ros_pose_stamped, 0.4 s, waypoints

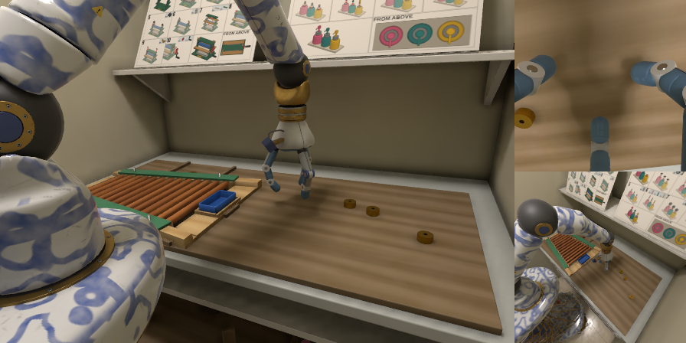R 527 -145 869, 0 0 -100, 65 76 0, 67, tips 0 -48 147, 32 18 147, -33 19 147. Base. Camera -131 -392 1147, 84 43 -32, 44 -90 -5
pose: {position: {x: 0.5267, y: -0.1449, z: 0.8693}, orientation: {x: -0.349, y: -0.937, z: -0.001, w: 0.002}}
gripper: {position: 0.0666}
thumb: {thumb_x: 0.0000, thumb_y: -0.0484, thumb_z: 0.1469}
index: {index_x: 0.0322, index_y: 0.0184, index_z: 0.1468}
middle: {middle_x: -0.0333, middle_y: 0.0191, middle_z: 0.1468}
base: {forward: 0.0000, left: 0.0000, turn_left: 0.000}

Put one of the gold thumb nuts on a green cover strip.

pose: {position: {x: 0.5738, y: -0.2487, z: 0.8496}, orientation: {x: -0.040, y: -0.999, z: 0.001, w: -0.001}}
gripper: {position: 0.0409}
thumb: {thumb_x: 0.0000, thumb_y: -0.0299, thumb_z: 0.1469}
index: {index_x: 0.0224, index_y: 0.0128, index_z: 0.1468}
middle: {middle_x: -0.0228, middle_y: 0.0132, middle_z: 0.1468}
base: {forward: -0.0001, left: -0.0001, turn_left: 0.000}
